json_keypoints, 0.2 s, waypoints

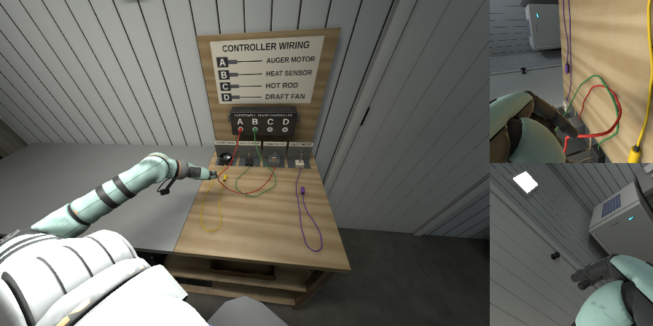R 421 -335 466, 82 56 -12, 52 -82 -25, 81, tips 13 -10 103, 18 89 104, 3 90 105. L 378 438 121, 65 30 -70, -42 91 0, 19, tips 13 -17 105, 13 -61 105, 5 -36 62. Base. Head 36 37. Camera 106 51 559, 60 47 -65, 58 -81 -5
{"right": {"points": [322.5, -402.1, 479.5, 394.7, -293.9, 478.2, 447.3, -376.0, 453.2], "thumb": [12.6, -10.3, 103.3], "index": [17.8, 89.0, 104.3], "middle": [3.4, 89.6, 105.3]}, "left": {"points": [300.2, 402.9, 204.6, 370.1, 456.2, 120.7, 386.5, 420.7, 120.8], "thumb": [12.9, -17.1, 104.7], "index": [13.1, -61.1, 105.4], "middle": [5.3, -36.5, 62.2]}, "base": [0.0, 0.0, 0.000], "head": [0.622, 0.641]}

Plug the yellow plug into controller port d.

{"right": {"points": [323.3, -402.1, 479.4, 395.6, -293.9, 478.0, 448.0, -376.0, 453.0]}, "left": {"points": [298.3, 402.3, 183.0, 367.6, 455.8, 98.6, 384.1, 420.0, 98.7], "thumb": [13.0, -17.0, 104.7], "index": [13.1, -61.0, 105.4], "middle": [5.3, -36.5, 62.4]}, "head": [0.620, 0.640]}
